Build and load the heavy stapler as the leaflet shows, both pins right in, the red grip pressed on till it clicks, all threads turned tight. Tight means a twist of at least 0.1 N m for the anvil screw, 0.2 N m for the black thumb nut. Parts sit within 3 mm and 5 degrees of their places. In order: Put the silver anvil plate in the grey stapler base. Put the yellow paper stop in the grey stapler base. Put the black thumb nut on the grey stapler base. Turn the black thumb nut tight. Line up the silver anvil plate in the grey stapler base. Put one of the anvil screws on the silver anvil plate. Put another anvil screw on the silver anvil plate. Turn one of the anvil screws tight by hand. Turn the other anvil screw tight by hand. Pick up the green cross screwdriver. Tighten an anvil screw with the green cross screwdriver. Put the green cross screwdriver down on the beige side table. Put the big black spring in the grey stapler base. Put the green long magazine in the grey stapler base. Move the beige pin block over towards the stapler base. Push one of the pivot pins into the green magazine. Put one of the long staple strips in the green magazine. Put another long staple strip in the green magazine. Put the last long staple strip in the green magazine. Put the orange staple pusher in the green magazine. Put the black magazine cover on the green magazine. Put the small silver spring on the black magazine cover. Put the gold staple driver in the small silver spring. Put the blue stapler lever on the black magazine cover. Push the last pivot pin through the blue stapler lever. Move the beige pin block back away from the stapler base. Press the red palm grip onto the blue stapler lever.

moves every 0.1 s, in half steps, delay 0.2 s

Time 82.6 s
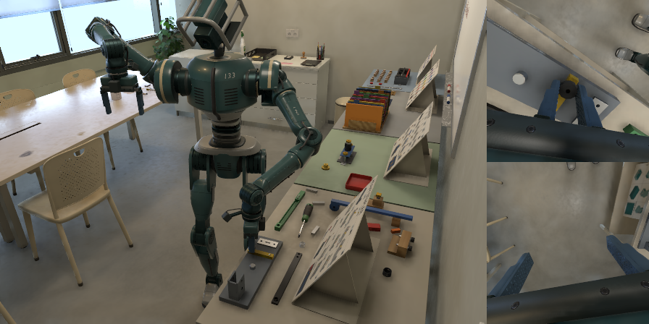C528 R394616567500600501598500482110e362556635 L498723514498600499508501600025e552646564

L501510498
L499508497
hold
L498508499
L499508502
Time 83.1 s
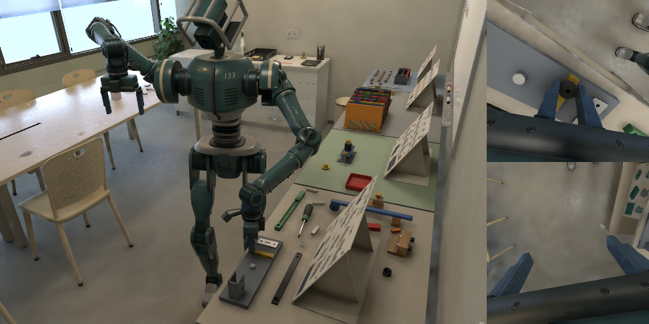C528 R394616567500600501598500482110e362556634 L498723514498600499508501600025e552646563

L497508503
L499508504
L500508506
L499508508
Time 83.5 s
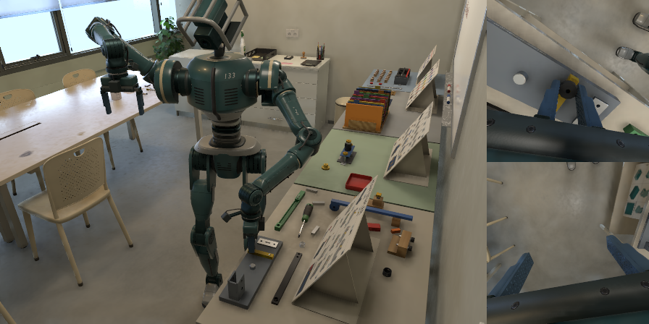C528 R394616567500600501598500482110e362556634 L498723514499600499508501600025e552646563

L501508509
L504508508
L507508504
L506508500
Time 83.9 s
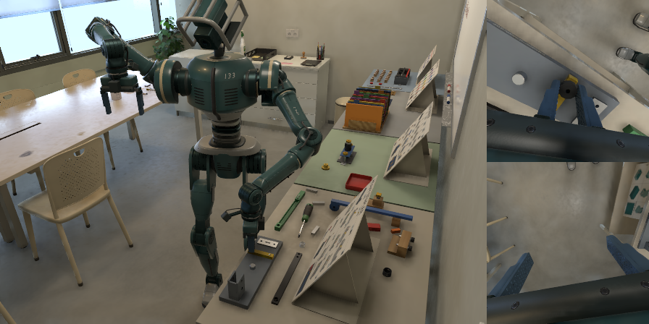C528 R394616567500600501598500482110e362556634 L498723515498600498508502600025e553646564

L504504499
L504506499
L503508499
L503510499
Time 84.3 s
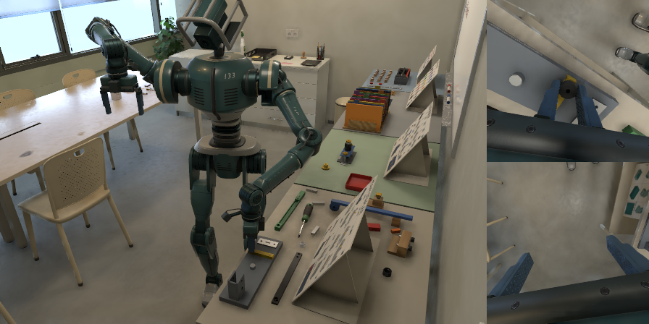C528 R394616567500600501598500482110e362556635 L498724515498600499509501600025e553646564

hold
L502512501
L502510501
hold
L501510503502500501500
L502508501
hold
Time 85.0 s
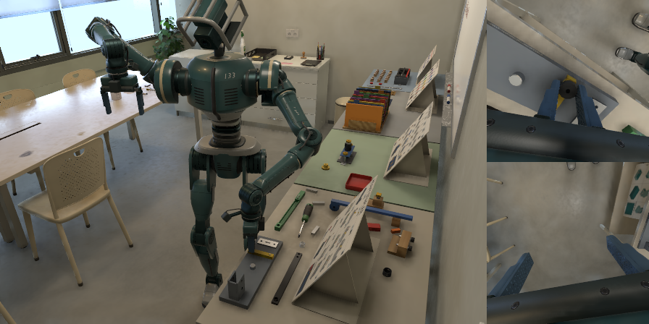C528 R394616567500600501598500482110e362556634 L498724515498600499508501600025e552646564

L500508500
L499508502
L501508504
L503508503
hold
L502508501
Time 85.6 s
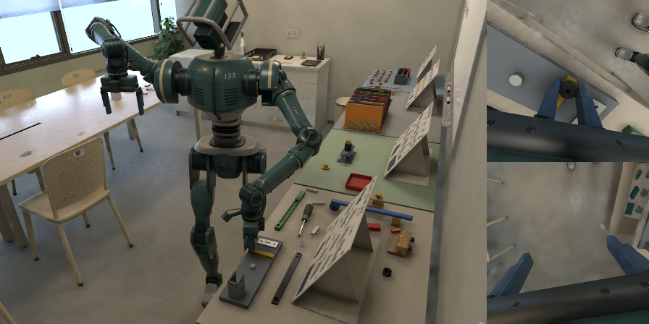C528 R394616567500600501598500482110e362556634 L498724515498600499508501600025e553646564

L504510501
hold
L503508499
hold
L501508498
hold
L499508497
L496508499
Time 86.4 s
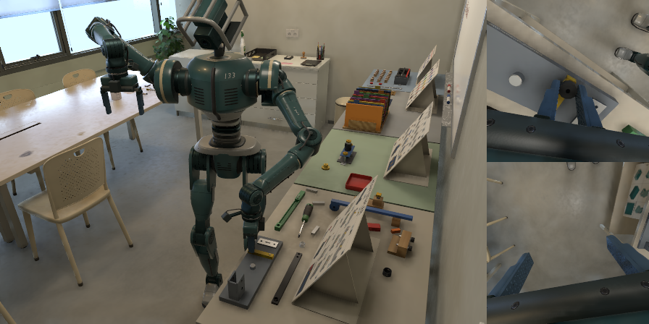C528 R394616567500600501598500482110e362556634 L498724515498600500508501600025e552646564

L497508501
hold
L495506503
hold
L496508505
L498508508
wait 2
L499508508
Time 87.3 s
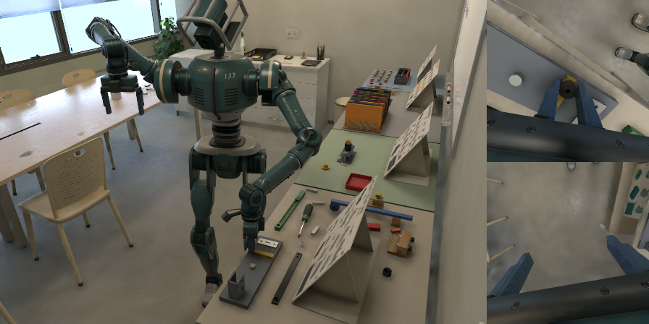C528 R394616567500600501598500482110e362556634 L498724515498600499508501600025e552646564

L501508509
L504508508
L504510508
L504510506
L507510504
hold
L506512502
L506512500
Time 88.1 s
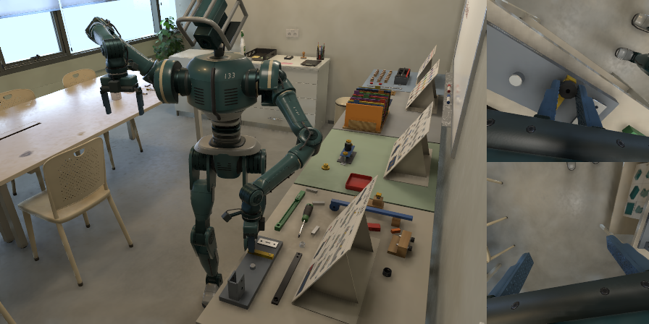C528 R394616567500600501598500482110e362556635 L498724515497600499509501600025e553646564

L507510498
hold
L506510496
L502510494
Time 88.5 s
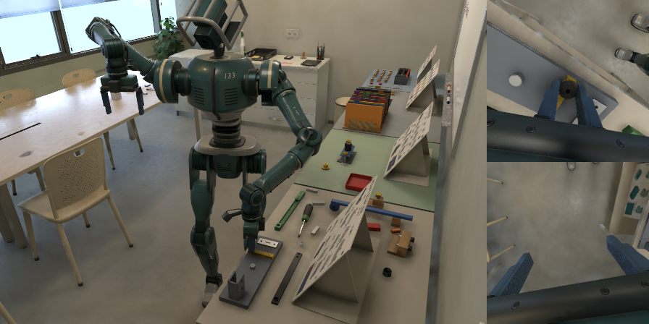C528 R394616567500600501598500482110e362556635 L498724515497600499509501600025e553646564

L502508494
hold
L500508494
L496506492
L496506494
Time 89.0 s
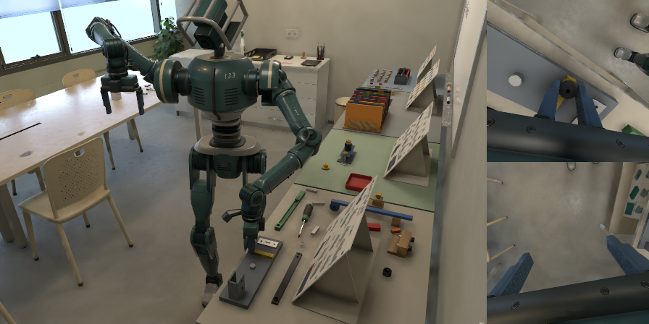C528 R394616567500600501598500482110e362556634 L498724515497600500509500600025e552646564

L493506496
L501502498500500500500
hold
hold
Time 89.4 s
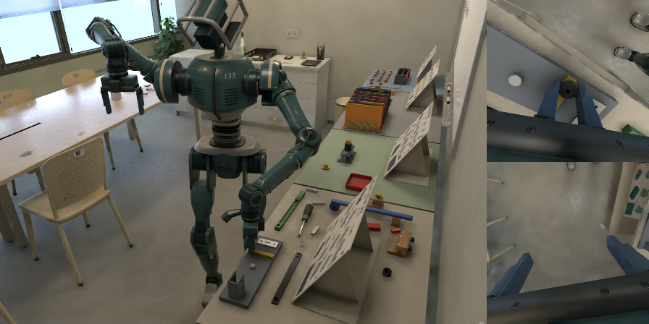C528 R394616567500600501598500482110e362556634 L498724515498600500508500600025e552646564

L499502497
hold
L499502497500502500500
L499502497500532500500
L499502497500574500500
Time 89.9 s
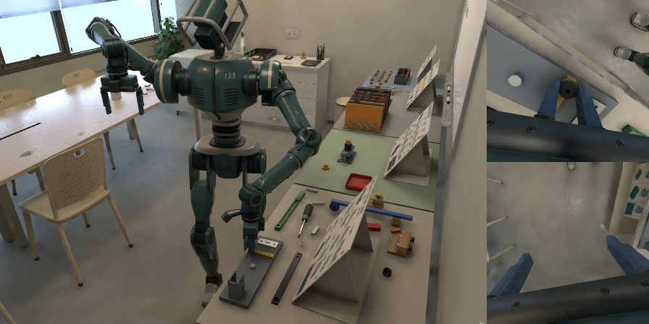C528 R394616567500600501598500482110e362556634 L498724515498600500509500600025e552646564

L499502497500598500500
L499502497499604502500
L500502500499606502500
L500502500497606501500
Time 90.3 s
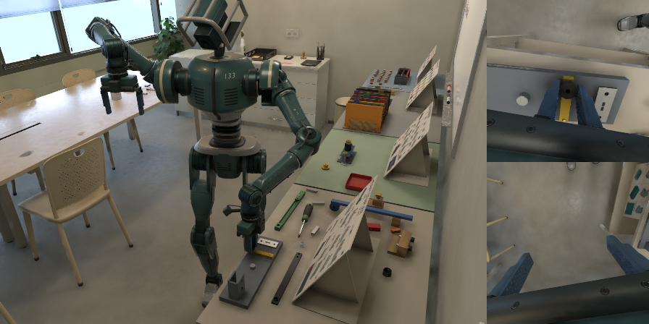C528 R394616567500600501598500482110e362556634 L498724515498600501560500580025e552644563

L500502500497606501500
L500502500499606502500
L500502500499604502500
L500502500499604502510
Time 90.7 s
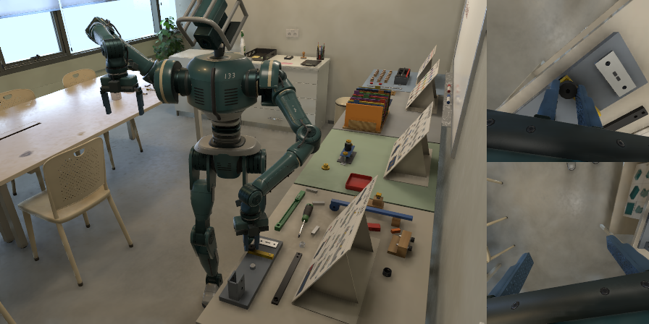C528 R394616567500600501598500482110e362556634 L498724515499600500598501522025e552642562

L502502501499574502500
L502502501500530500500
hold
L498498499500498500500
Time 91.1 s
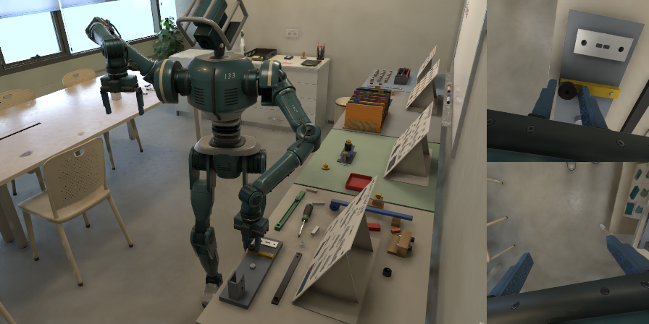C528 R394616567500600501598500482110e362556634 L498724515498600500587502451035e551641561

L499498497500466500500
L501500498500420500500
L500502500500396500500
L500500500500390500500
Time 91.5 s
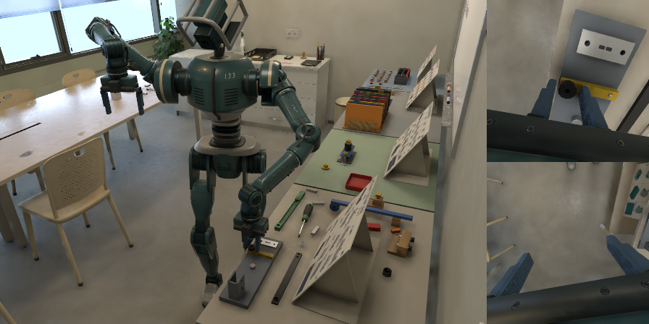C528 R394616567500600501598500482110e362556634 L498724515499600500595501468035e551641561

L499500502502388501500
L500500500502388501500
L500500500501390498500
L500500500501390498500
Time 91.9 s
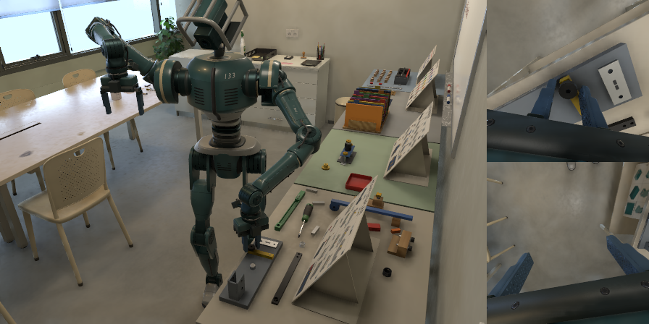C528 R394616567500600501598500482110e362556634 L498724515498600500592502540035e552643562

L498500499500388500500
L500500500500388500500
L499500502500390500500
L500500500500390500500
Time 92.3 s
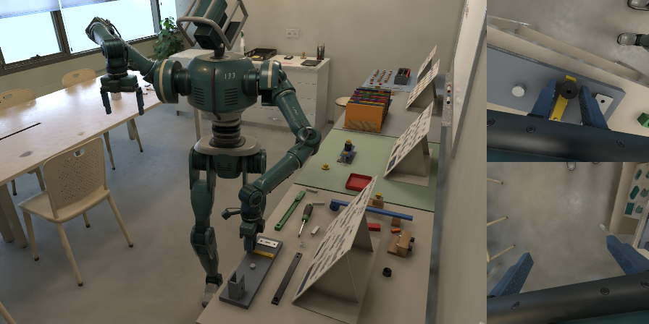C528 R394616567500600501598500482110e362556634 L498724515498600500520500598035e552645563

L501500498502388501500
L500502500503388499500
L500500500501390498500
L500500500500390500500
